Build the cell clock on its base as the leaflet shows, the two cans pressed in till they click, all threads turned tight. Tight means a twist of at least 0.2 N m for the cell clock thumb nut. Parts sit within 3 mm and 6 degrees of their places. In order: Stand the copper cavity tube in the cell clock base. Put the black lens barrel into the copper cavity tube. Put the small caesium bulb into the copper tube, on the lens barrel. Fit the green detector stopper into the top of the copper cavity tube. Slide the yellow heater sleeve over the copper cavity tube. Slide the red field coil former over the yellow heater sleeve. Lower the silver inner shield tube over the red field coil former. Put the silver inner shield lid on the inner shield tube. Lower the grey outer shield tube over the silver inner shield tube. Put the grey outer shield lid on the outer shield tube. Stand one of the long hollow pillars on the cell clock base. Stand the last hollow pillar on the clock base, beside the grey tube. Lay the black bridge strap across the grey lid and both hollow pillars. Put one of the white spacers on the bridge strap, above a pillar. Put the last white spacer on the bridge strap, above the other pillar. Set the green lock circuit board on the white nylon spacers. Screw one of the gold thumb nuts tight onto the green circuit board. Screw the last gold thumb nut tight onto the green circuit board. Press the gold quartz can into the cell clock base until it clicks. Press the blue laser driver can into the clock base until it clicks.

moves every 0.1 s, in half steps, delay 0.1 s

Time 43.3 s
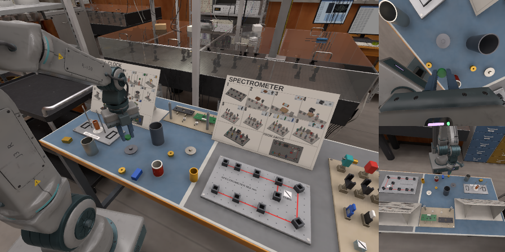C538 R437613377500600500582500557022e424510300

R408486576501508503500
R410484577501508503500
R410486577502506501500
R411486575502506501500
R412486578500508500500
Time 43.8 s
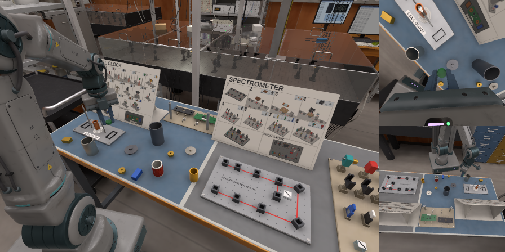C538 R411609398499600500586500551022e422512318

R411486579500508500500
R414488579502506501500
R417488576502504501500
R424494570502504501500
R443512555500504500500
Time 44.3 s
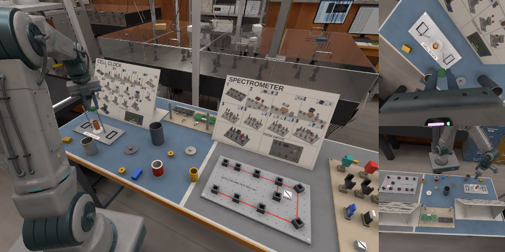C538 R389606417499600500589500546022e416519337

R460534537
R475564524502502501500e478524541
R482584518e479524539
R491564509
R496526503
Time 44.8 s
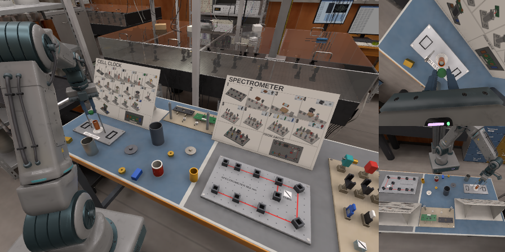C538 R382621424499600500589500545022e411525347

hold
hold
hold
hold
hold
R501500498
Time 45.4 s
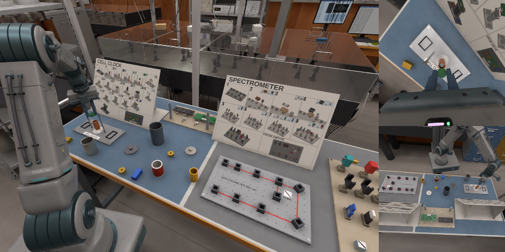C538 R382621423499600501589500545022e411525347

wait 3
R499518502
R497534505
R499532506
hold
R501500498500502500500
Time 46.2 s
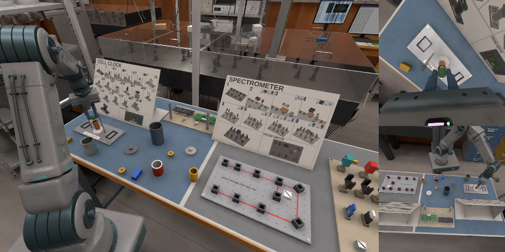C538 R382626424499600501589500545022e411527350

hold
hold
R500508500
R499518502
R499522502
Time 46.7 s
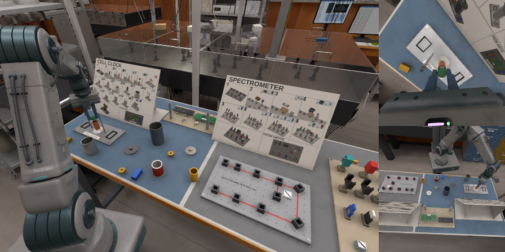C538 R382626424499600501590500544022e411527350

R500518500
R501510498
hold
hold
hold
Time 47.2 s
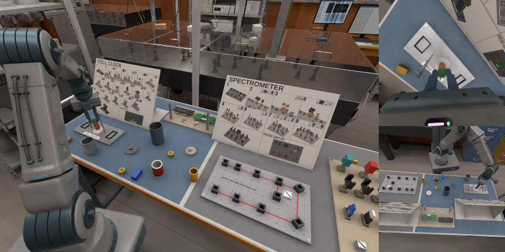C538 R382630424499600500590500544022e410528351

R500500500500500500510
R500500500500500500508
hold
hold
R502490501
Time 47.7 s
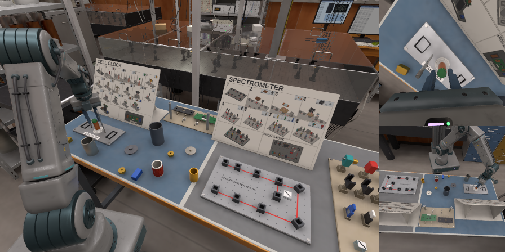C538 R382630424499600500590500544030e410528351

R502470501
R505442498
R511414492
R519408487
R526422483
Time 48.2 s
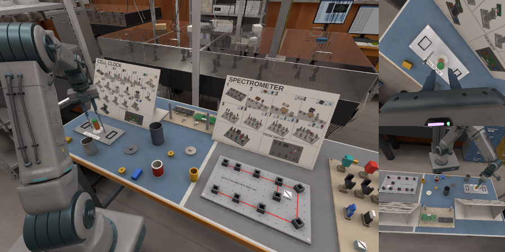C538 R384615423499600501590500544030e413523345

R538452476497500501517
R557480465
R575500454
R590510446
R597516440
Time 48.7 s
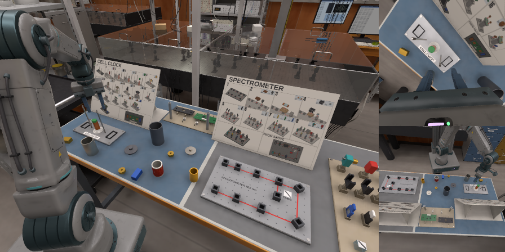C538 R397609415499600500590501544047e417519336

R600518439
R600518439
R600518439
R600520439
R597520440
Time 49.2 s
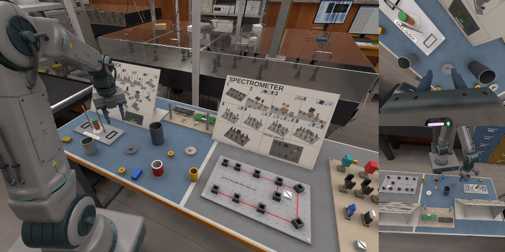C538 R425614398499600500590501544047e425513320

R597520440
R600518439
R600518439
R599518441
R599520441
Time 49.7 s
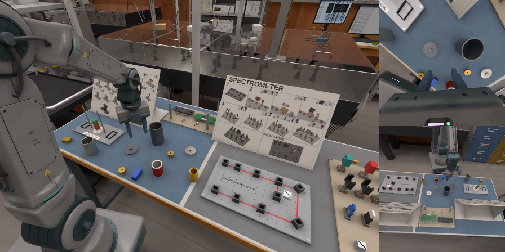C538 R448618385499600500590501544047e428512314

R600520439
R600520439
R597518440
R597520440499500497500
R599520441
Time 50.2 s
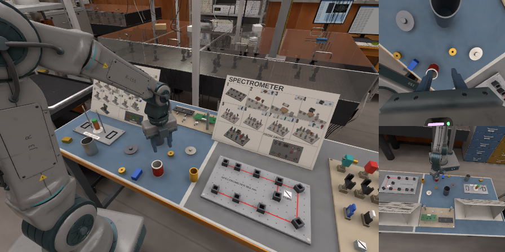C538 R476624368499600500590501544047e433512312

R599522441
R596522442
R581522450
R562520463
R537516478
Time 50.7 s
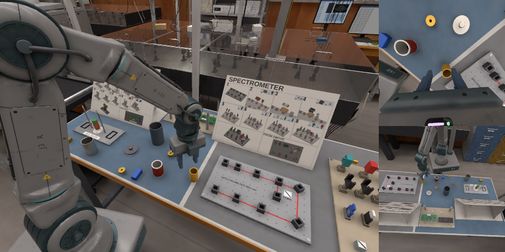C538 R497629355499600500590501544047e440514316

hold
hold
hold
hold
R502514501
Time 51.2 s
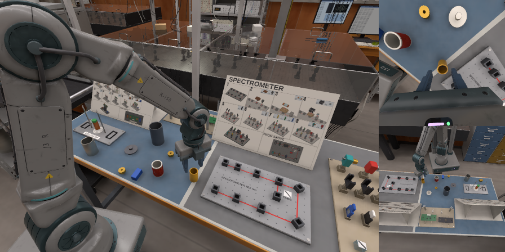C538 R500630354500600499590500544047e443514318

R504530502
R502540501
R502536501
R498522499
R500508500
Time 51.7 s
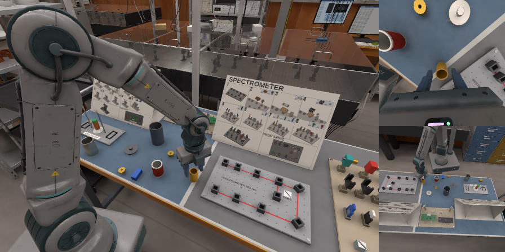C538 R501638354500600499590500544047e446516322

hold
R500498500500500500478
hold
hold
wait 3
R500482500
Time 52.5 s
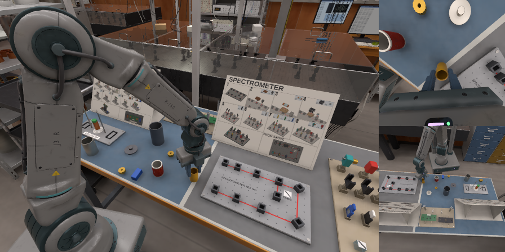C538 R501638354500600499590500544030e447516322

R494464504
R473450514
R450450530
R428454543
R413458552
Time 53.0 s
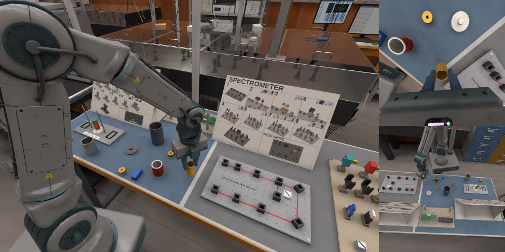C538 R494628358500600499590500544030e438513315

R407464555
R406466557
R406470557
R404470558
R404472558
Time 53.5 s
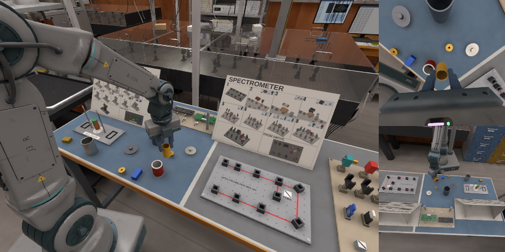C538 R470619372500600499590500544030e430511310

R405472559
R406474557
R406472557
R404472556
R404472558
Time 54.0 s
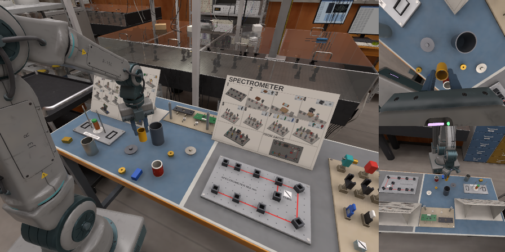C538 R448613385500600499590500544030e427511311

R405472559
R405472559
R406472557
R404472558
R404472558
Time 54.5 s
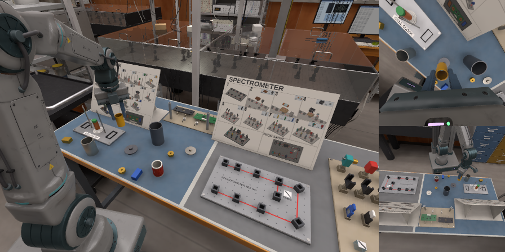C538 R421605401500600499590500544030e424513321

R405472559
R406472557
R406476557
R412484553
R421494549
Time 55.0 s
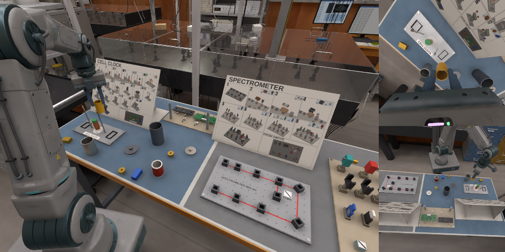C538 R399599414500600499590501544030e420517332

R441510536
R460528523
R474556517
R478578514
R483576512
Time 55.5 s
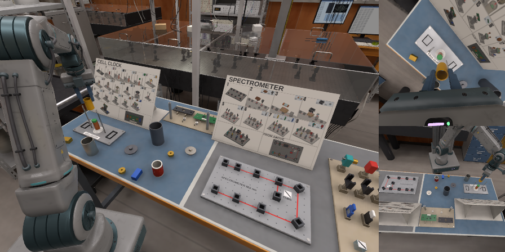C538 R385604423500600499590501544030e414522343

R490556506
R497528501
hold
R500500500
hold
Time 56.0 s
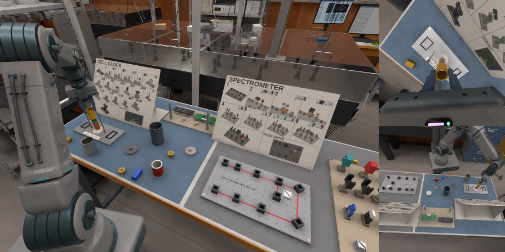C538 R382616424500600499590501544030e413525347

R500502500
R500510500
R502518501
R502522501
R500524500
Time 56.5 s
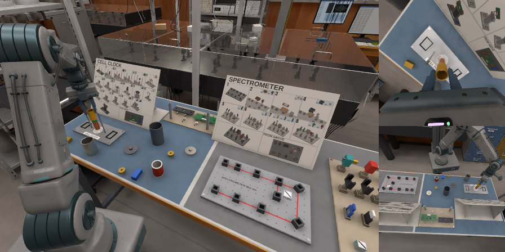C538 R382619424500600499590501544030e413526349

R500534500
R500546500
R500552500
R500548500
R500538500
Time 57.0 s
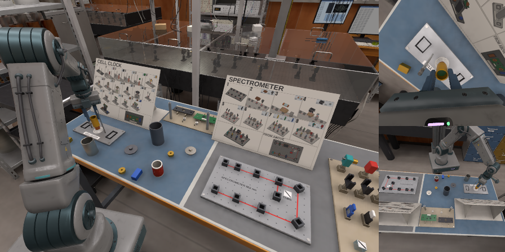C538 R382630424500600499590501544030e412529352

R500524500
R500512500
hold
hold
R502500501500500500510
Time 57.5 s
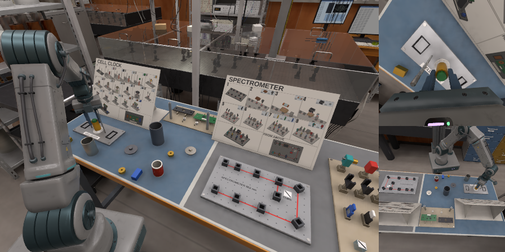C538 R382633424499600499590501544030e411530354

R500500500500500500507
R500500500
hold
R500490500
R500472500
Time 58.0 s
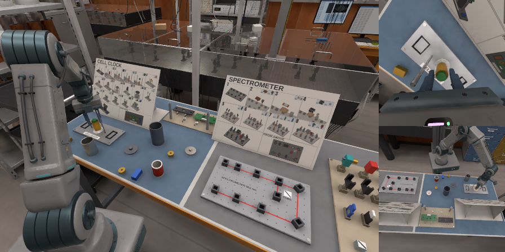C538 R382633424500600499590501544037e411529354

R503442499
R506414496
R511402490
R519406483
R529430476
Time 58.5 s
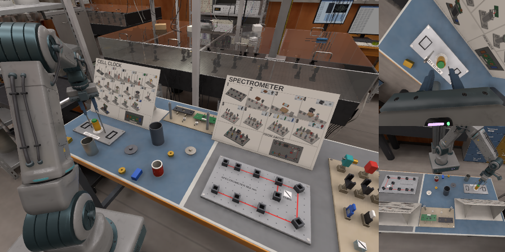C538 R384613422499600500590501544037e414523345

R538460472
R551490462500500500518
R567510448
R581518437
R588522431
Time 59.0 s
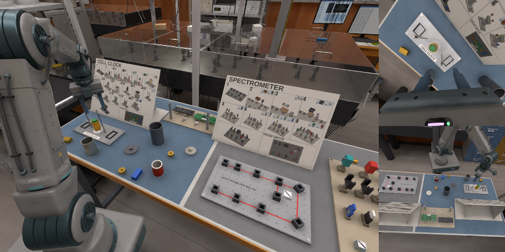C538 R396609413499600500590501544055e418518335

R588522431
R588524431
R588524431
R590524432
R590522432
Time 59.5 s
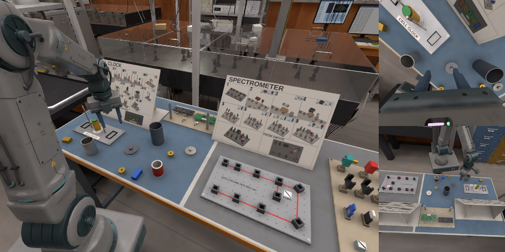C538 R422616394499600500590501544055e424512318

R588522431
R588524431
R588524431
R588524431
R588524431
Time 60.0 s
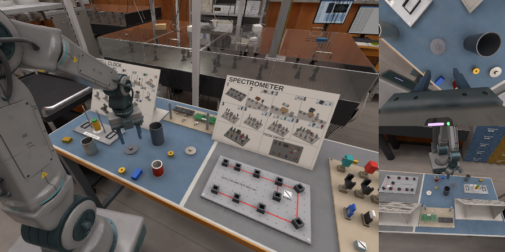C538 R444622377499600500590501544055e426511308

R587526433
R586526435
R573526444
R554524457
R532516475
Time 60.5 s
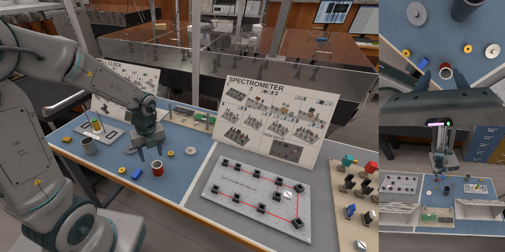C538 R463628363499600500590501544055e428511306

R514508489
hold
hold
hold
hold
hold
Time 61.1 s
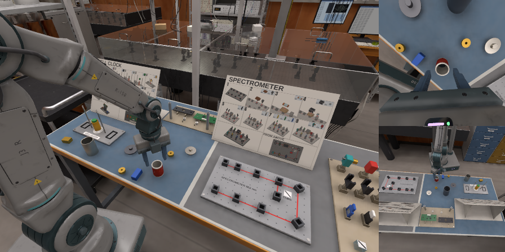C538 R466629361500600500590500544055e429511307

R499500502
hold
R499500502
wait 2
R502516501
R502530501
R502538501
R500534500
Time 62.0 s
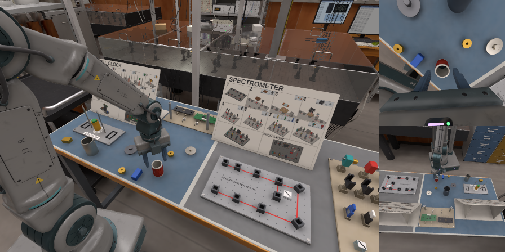C538 R466633361500600500590500544055e431511311

R500522500
R500510500
hold
R500500500501500498478
hold
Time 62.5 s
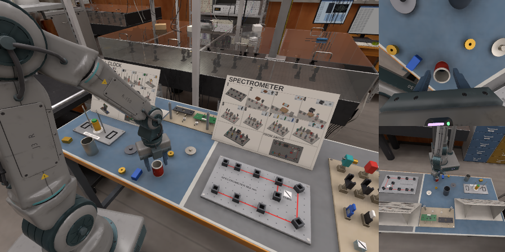C538 R466637361500600500590500544055e433512313

R500500500500500500500
hold
hold
hold
R498482499
R492464498
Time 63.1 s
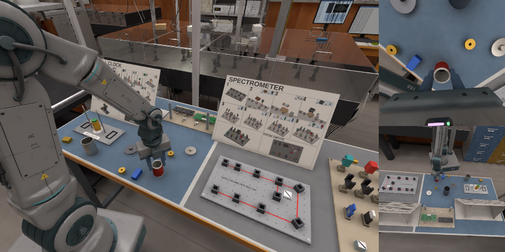C538 R466637361500600500590500544040e432512312

R469456496
R442458497
R413462496
R396466499
R387472504
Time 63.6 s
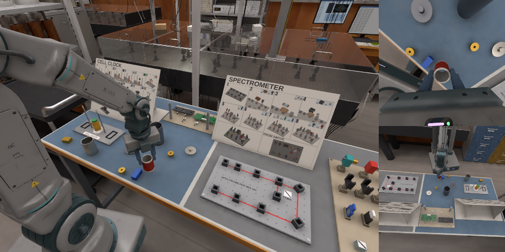C538 R452627360501600500590499544040e424510297

R388474513
R388476522
R388478531
R390478540
R394478549
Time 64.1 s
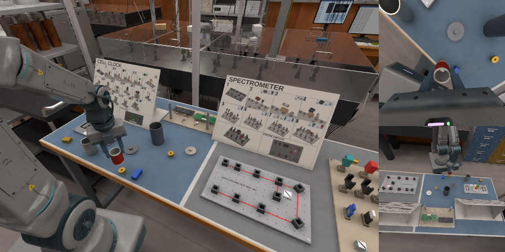C538 R424621365501600500590499544040e421510294

R400476561
R406476571
R415476581
R425478588
R433478594
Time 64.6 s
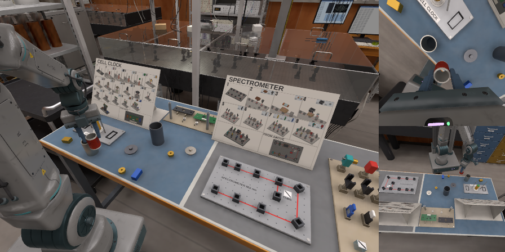C538 R400615382500600500590500544040e421511311

R441478600
R448478604
R457482608
R465486610
R472494606
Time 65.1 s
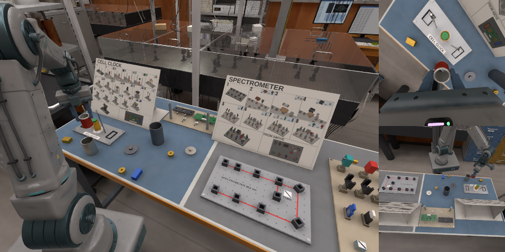C538 R386610408500600499590500544040e419518335

R480508588
R488522563
R495534533
R498538513
R497528501
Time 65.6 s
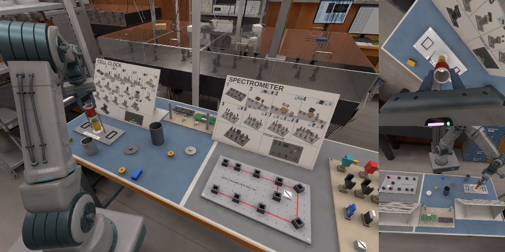C538 R382614425500600500590500544040e416526349

hold
hold
hold
R503498499
hold
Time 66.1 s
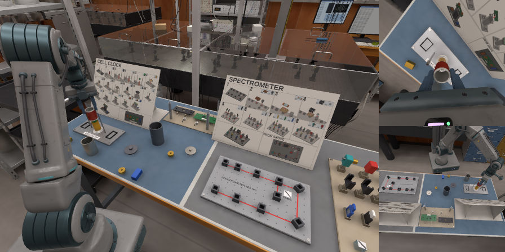C538 R382617425500600500590500544040e416526349

R503504499
R503514499
R503520499
R501520498
R500526500
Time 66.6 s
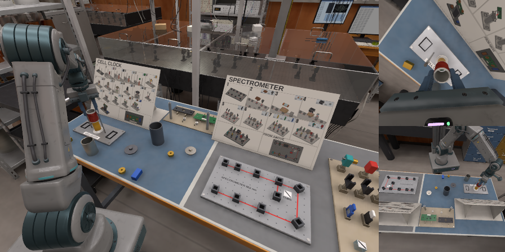C538 R382620424500600500590500544040e416526350

R500538500
R500546500
R500548500e490512515
R500540500e489510513
R500530500
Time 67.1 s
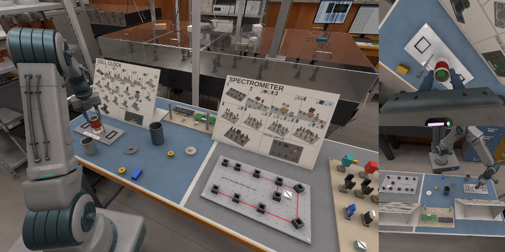C538 R382630424500600500590500544040e415529353

R502516501
R500506500
R500500500
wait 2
R500500500500500500510
R500500500500500500507
